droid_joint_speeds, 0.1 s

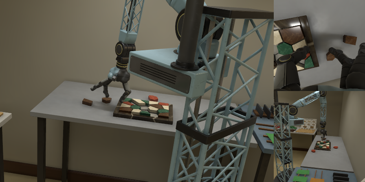R joints 14 55 5 121 -8 -3 -33, 599 -74 75, 14 5 -99, 86 49 14, 64, tips 0 -45 176, 30 124 157, 0 42 178, -30 123 159. Torso joints 733. Base. Camera -647 968 681, 68 -66 -33, -67 -74 11

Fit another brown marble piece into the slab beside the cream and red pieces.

[-0.31, 0.21, 0.05, -0.70, -0.03, 0.68, -0.01, 0.58, 0.000, 0.000, 0.000, 0.000, 0.000, 0.000, 0.000, 0.000, 0.000, 0.000, 0.000, 0.000, 0.000, 0.000, 0.000, 0.00]
